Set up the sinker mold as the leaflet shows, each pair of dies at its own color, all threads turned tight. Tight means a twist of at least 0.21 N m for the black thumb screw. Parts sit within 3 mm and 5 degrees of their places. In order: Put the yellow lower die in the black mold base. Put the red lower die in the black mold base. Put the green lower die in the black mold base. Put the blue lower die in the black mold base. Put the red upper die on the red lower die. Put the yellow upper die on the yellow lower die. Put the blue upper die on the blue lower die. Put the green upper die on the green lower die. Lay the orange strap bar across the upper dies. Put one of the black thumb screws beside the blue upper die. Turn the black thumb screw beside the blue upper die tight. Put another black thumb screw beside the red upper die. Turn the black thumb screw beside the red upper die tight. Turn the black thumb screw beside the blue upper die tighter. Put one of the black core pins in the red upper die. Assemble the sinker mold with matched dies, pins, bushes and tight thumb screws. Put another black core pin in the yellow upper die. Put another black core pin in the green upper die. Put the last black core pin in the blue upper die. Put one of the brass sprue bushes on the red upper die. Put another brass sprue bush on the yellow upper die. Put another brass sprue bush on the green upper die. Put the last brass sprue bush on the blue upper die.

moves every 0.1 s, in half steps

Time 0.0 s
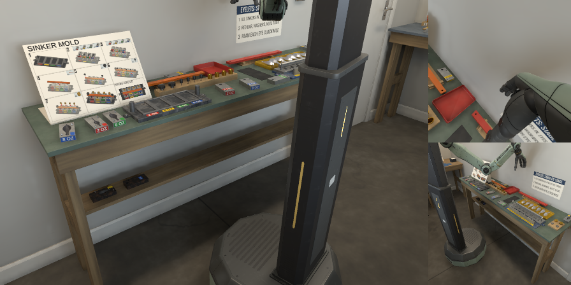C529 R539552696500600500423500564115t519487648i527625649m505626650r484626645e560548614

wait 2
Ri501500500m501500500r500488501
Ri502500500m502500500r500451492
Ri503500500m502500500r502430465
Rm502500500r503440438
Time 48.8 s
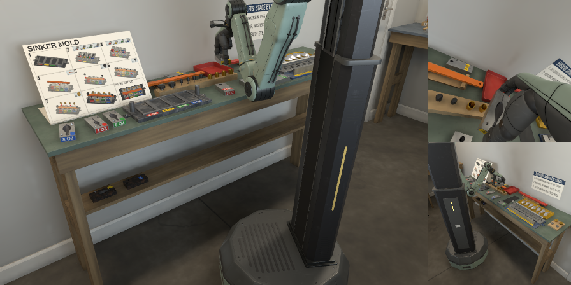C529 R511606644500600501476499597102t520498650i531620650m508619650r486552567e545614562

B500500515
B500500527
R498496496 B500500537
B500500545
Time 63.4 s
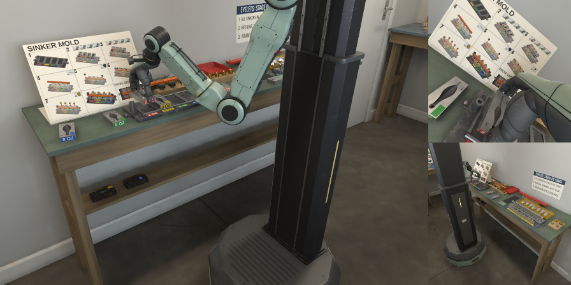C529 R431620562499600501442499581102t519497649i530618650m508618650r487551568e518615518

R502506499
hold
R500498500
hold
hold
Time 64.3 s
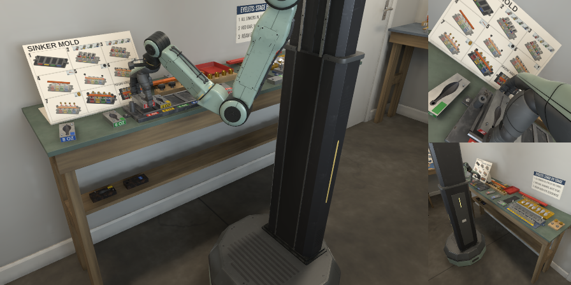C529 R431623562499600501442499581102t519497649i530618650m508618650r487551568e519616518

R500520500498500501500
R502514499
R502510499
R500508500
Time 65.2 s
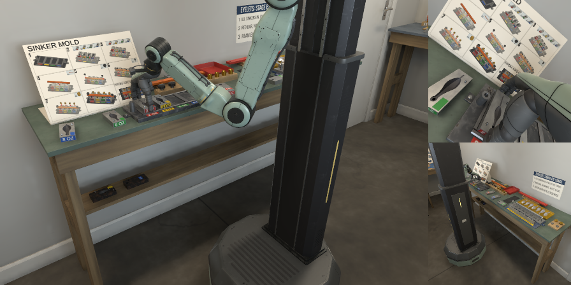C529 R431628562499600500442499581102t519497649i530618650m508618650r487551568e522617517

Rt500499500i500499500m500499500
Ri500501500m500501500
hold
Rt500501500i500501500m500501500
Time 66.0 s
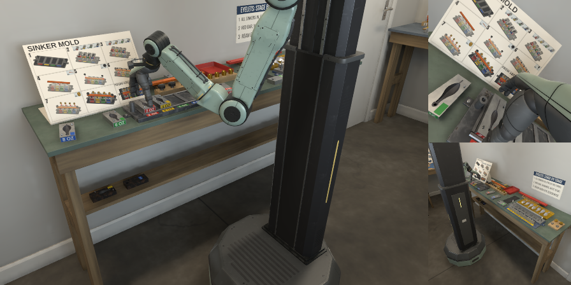C529 R429622560499600500442499581115t519489648i531624649m508625650r487549571e519616518

R437480447t500496499r500499507
R421496432502498499500r500499506
R421504430r500499505
R434506440
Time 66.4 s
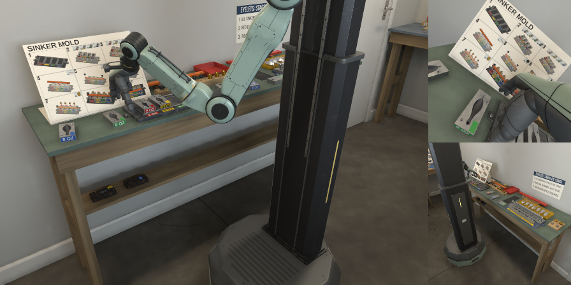C529 R413621546500600501441499581115t519487647i530624650m508626650r487548578e507612514

R449504455
R465502470499498503500r500500501
R478502481
R490500492
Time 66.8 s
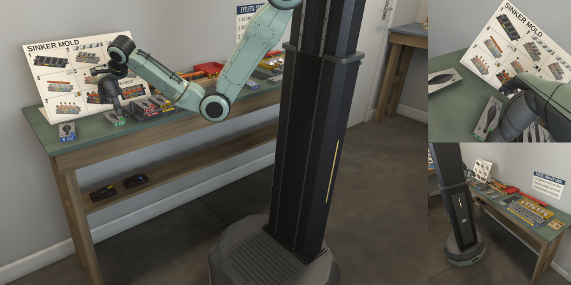C529 R406622540499600501441498580115t519487647i530624650m508626650r487548580e502609512

R497500497
hold
hold
hold
R503520503
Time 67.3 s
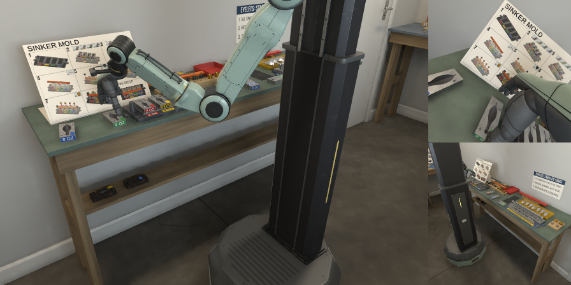C529 R405622540498600501441498580115t519487647i530624650m508626650r487548580e502609511

R504538505500498500500
R502542504
R501536502
R500526500
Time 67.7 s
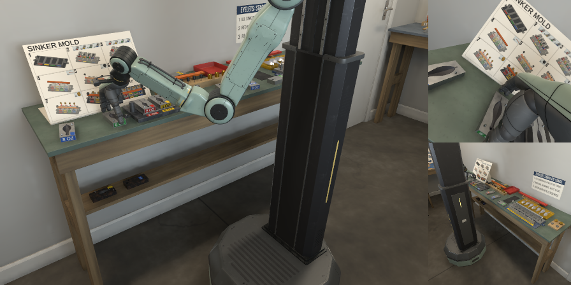C529 R406631541499600501440499580115t519487647i530624650m508626650r487548580e506611512

R500516500
hold
hold
hold
Rt500508501i500497500m500496500
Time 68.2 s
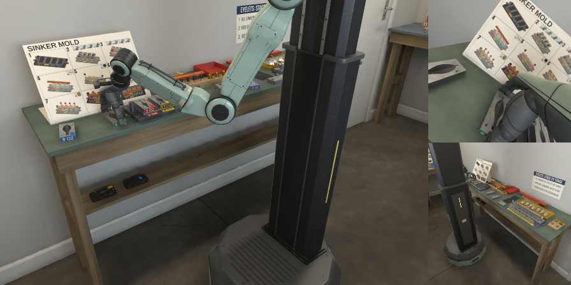C529 R406632541498600501440498580115t519487647i530624650m508626650r487548580e506611511

Rt500512501i500493500m500493500
Rt500514501i500491500m500490500
Rt500502501i500503499m500489500
Rt500502501i500504500m500499500
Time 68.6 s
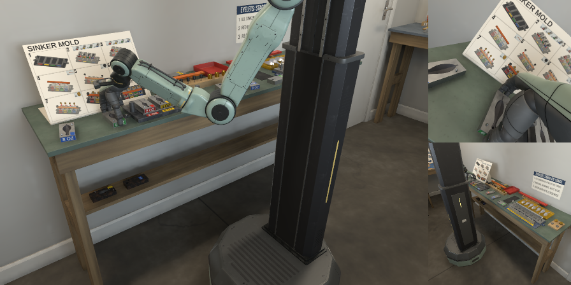C529 R406632541499600501440498580107t519494648i530621650m508618650r487548580e506611511

Rt500517502i500493502m500494501r500500498
Rt501534500i499483502m500488500r500500496
Rt502543498i499479502m500481499
Rm500480499r500500496
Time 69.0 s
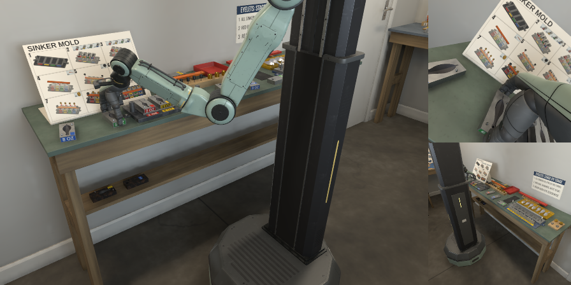C529 R406632541499600501440499580102t520498649i530619650m508619650r487548576e506611511

Rr500500497
Rr500500497
Rr500500497
hold
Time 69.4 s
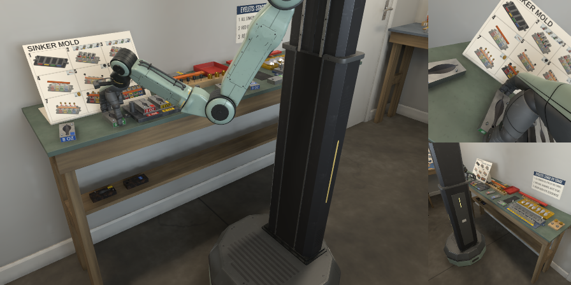C529 R406632541499600501440499580102t520498649i531619650m508619650r487548572e506611512

R502488499t501539499r500501497
R502466499
R507442506
R520426515t501540498r500501498
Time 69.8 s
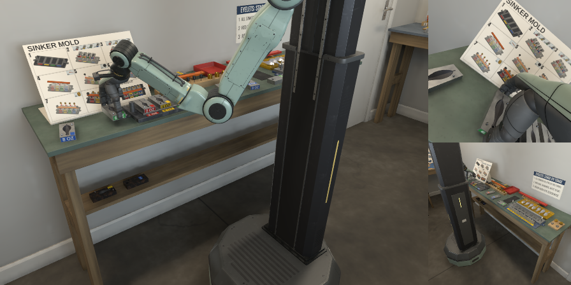C529 R407624541498600501440498580102t520498649i531619650m508619650r487549570e504610512

R538434531
R558458546
R572482558501502497500r499502499
R577496560
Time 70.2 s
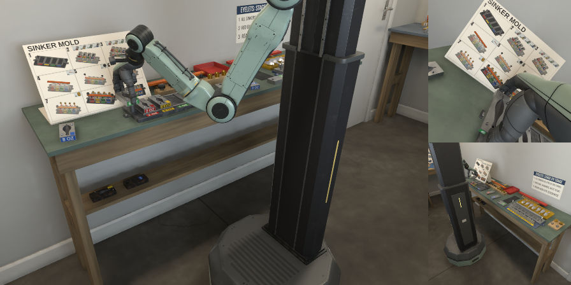C529 R418616550499600501440498580102t520498649i531619650m508619650r487551568e508612515

R577500560
R578502561
R578504561
R578504561
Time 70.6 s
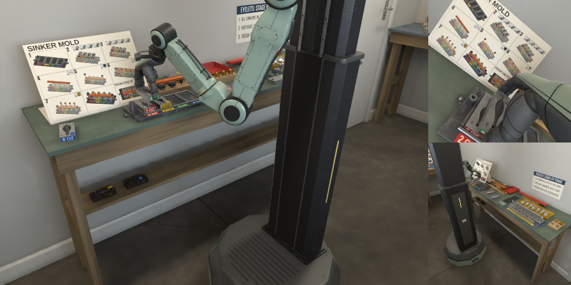C529 R438617566499600501440498580102t520498649i531619650m508619650r486552567e519616519

R578502561500502500500
R577502560
R570504554
R557504544
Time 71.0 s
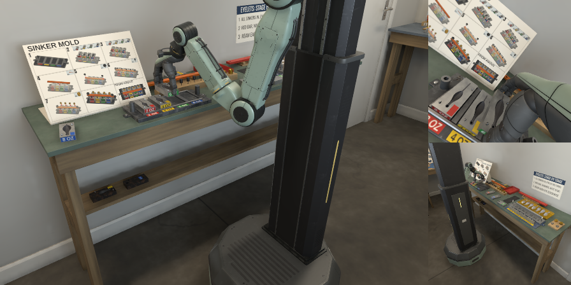C529 R454618578498600501441498581102t519498649i531619650m508619650r486552567e529618521

R540508530
R520512515
R506512504
R500506500502502499500
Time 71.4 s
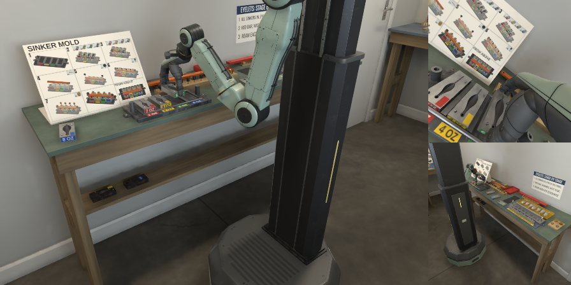C529 R458621581499600501441498581102t519498649i531619650m508619650r486552567e533619520

R500502500
hold
hold
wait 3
R502508499
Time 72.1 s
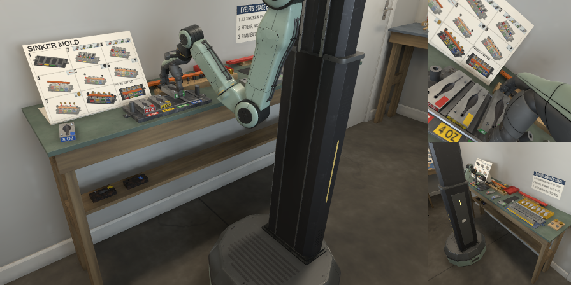C529 R458621582499600502442498581102t519498649i531619650m508619650r486552567e534619520

R504520498499500498500
R504524498
R501520497
R501514497
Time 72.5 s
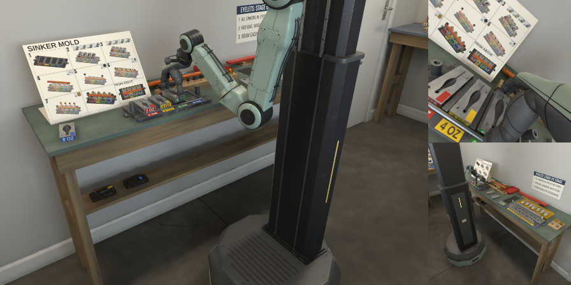C529 R459626581500600501442499581102t519498649i531619650m508619650r486552567e536620518

R502510499
R500510500
R500508500
hold
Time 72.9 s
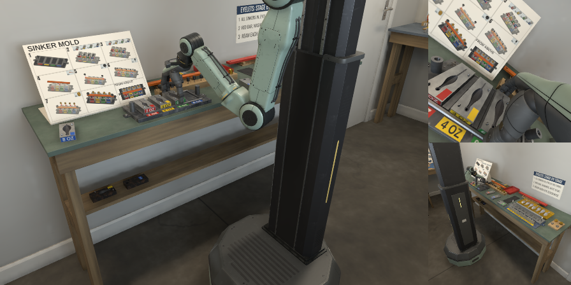C529 R459628581500600501442499581102t519498649i531619650m508619650r486552567e538620517

hold
R500498500
Rt501539499m499479500
R500500500t500529500i500485502m499484500
Rt500510501i500495501m500495500
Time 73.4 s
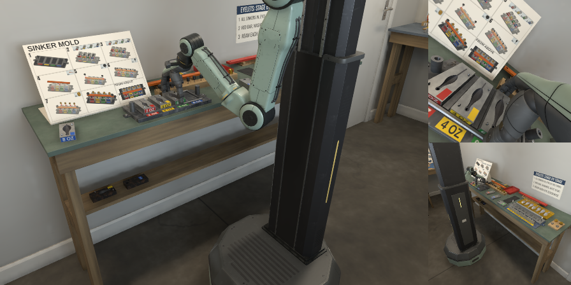C529 R459629581500600501442499581102t519498649i531619650m508619650r486552567e538620517

R502498499t500499500i500501500m501500500
Rm500501500
Ri500501500m500501500
Rt500500501m500501500
R500494500t500498500i500499501m500503500
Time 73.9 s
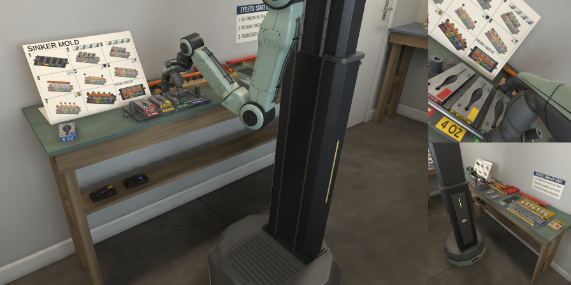C529 R459628581500600501442499581107t519495649i531622650m508621650r486552567e538620517

R499476498t500494500i500500501m500506501r500498503
R493460494t500491498i500504499m500505500r501497507
R467464475500504500500t500493499m500502500r501497508
R440476455500506500500r500498508
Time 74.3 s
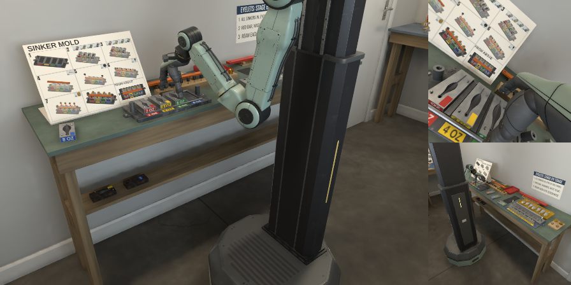C529 R457622580499600502442498581115t519488648i531622650m508627650r486549572e533619519

R425490441500506500500i500503499
R422498439500506500500t500501500r500500504
R421500437500506500500
R421502437500506500500
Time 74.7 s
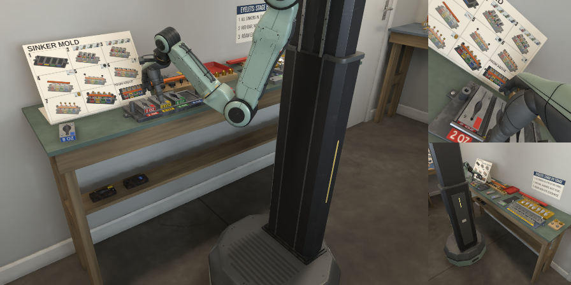C529 R439620565500600502447498585115t519486647i531624650m508626650r487548579e522617518

R420502439498506501500
R420502439498506501500
R421500437501504502500
R421500437501504502500
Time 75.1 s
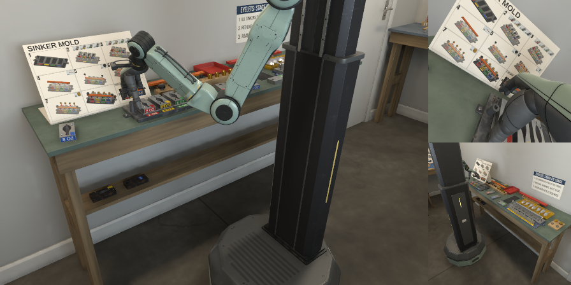C529 R421621551500600502451498587115t519487647i531624650m508626650r487548580e509613514

R422500439498506501500
R422502439498506501500
R422502439499506503500
R421500437499506503500
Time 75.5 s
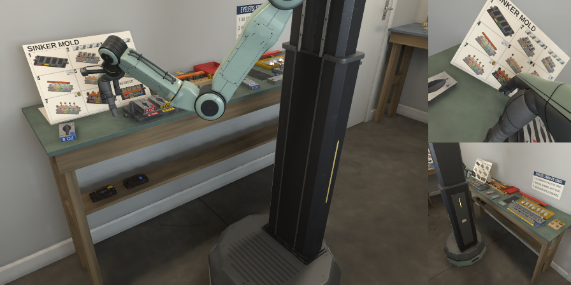C529 R403621538500600501455499590115t519487647i531624650m508626650r487548580e496606509

R421500437501506502500
R421500437501506502500
R422500439498506501500
R423500440498504501500
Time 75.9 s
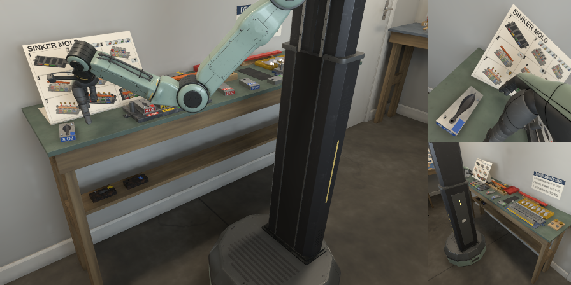C529 R385622523500600502460499592115t519487647i531624650m508626650r487548580e482595502

R436500450499504503500
R450500461499504503500
R466500474
R479500483
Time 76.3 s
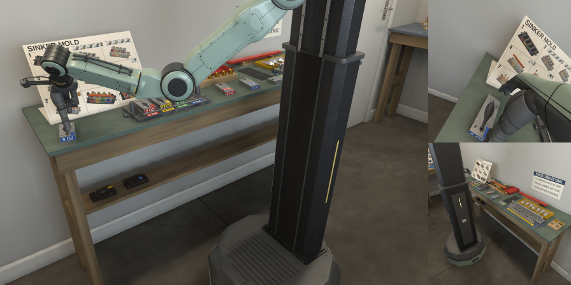C529 R373622514500600501463499593115t519487647i531624650m508626650r487548580e472584497

R490500493501500502500
hold
hold
R500500500
hold
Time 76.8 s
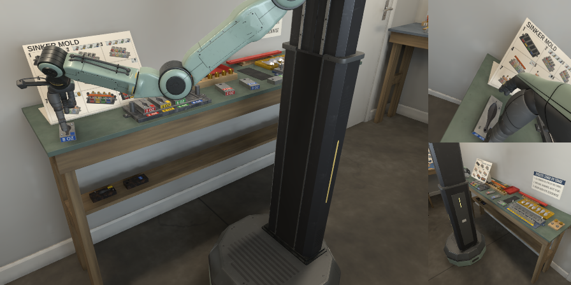C529 R372622513499600502463498593115t519487647i531624650m508626650r487548580e471583497

hold
R501518502
R501538506500498500500
R501544506
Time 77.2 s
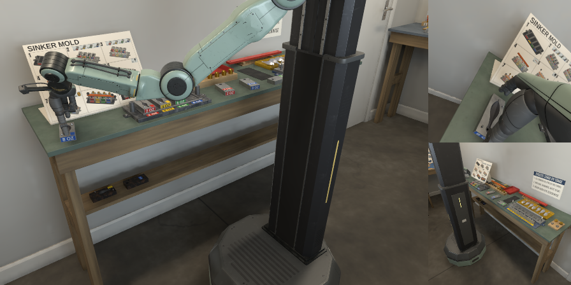C529 R372627514500600502462498592115t519487647i531624650m508626650r487548580e472584497

R501536502
R502526499
R502514499
R500506500
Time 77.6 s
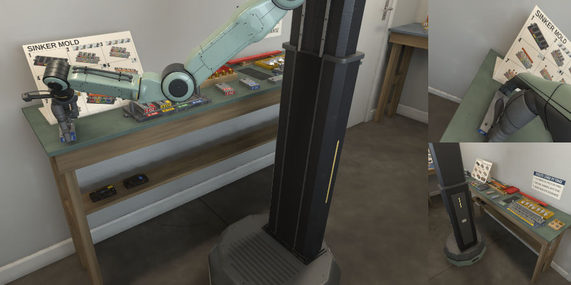C529 R372632514499600502462498592115t519487647i531624650m508626650r487548580e473585498

hold
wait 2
Rt500505502i500497500m500496500
Rt500509501i500493500m500493500
Rt500511501i500491500m500490500
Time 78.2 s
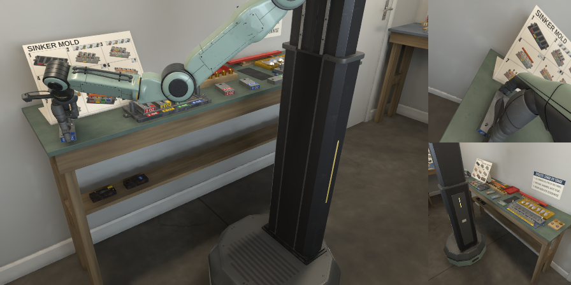C529 R372632514499600502462498592111t519491648i530620651m508623650r487548580e473585498

Rt500506501i500503499m500489500
Rt501498501m500489500
Rt501509504i500493501m500495500r500500499
Rt500525505i499483502m500489500r500500496
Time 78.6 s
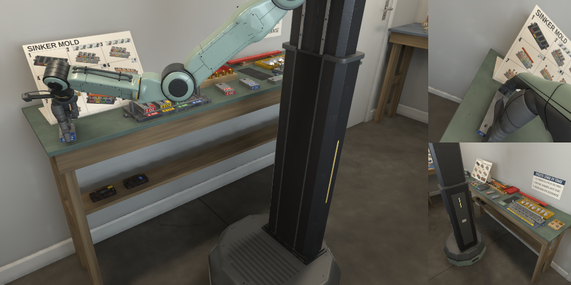C529 R372632514499600501462498592109t520490648i530620650m508616650r487548580e473585498

Rt500540504i499478502m500485500
Ri499483502m500484500r500500496
Ri499482501m500482499r500500497
Ri499481501m499481499r500500497
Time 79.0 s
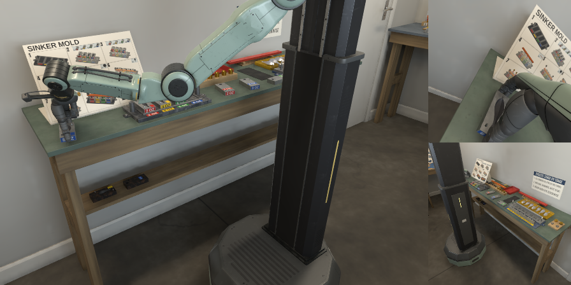C529 R372632514500600501462499592103t519494649i531616651m508616650r487548575e473585498

Rr500500497
Rr500501497
R504488498
R508468499500498500500r500501497
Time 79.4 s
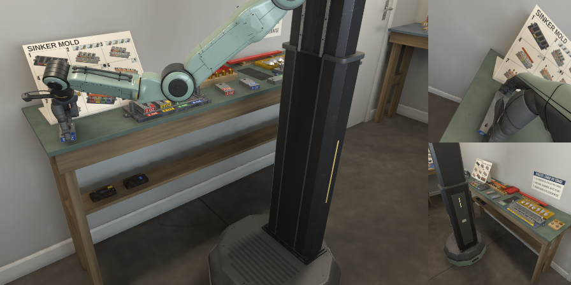C529 R372632514500600501462499592103t519494649i530616650m508616650r487549571e473585498

R520454500500494500500
R537446503500488500500
R547446503500484500500t500536503r500501498
R554442502500482500500
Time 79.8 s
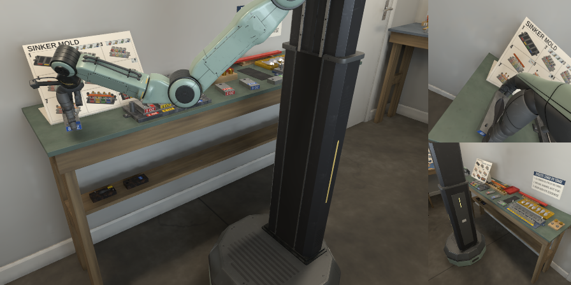C529 R379621514499600501454498589103t519494649i530616650m508616650r487550569e479592499

R560438502500482500500
R555444501499484498500
R545452502499486498500
R531466501499488498500
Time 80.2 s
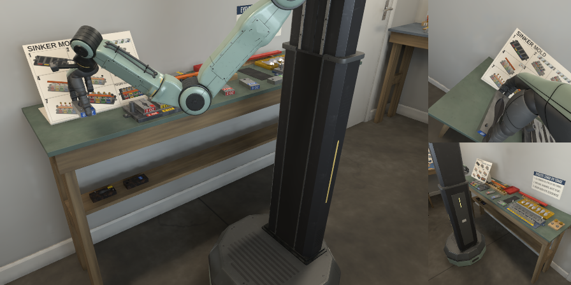C529 R390610515499600501445498583103t519494649i530616650m508616650r487551567e485598500

R520478500
R511488500501498497500
R504494498502498499500
hold
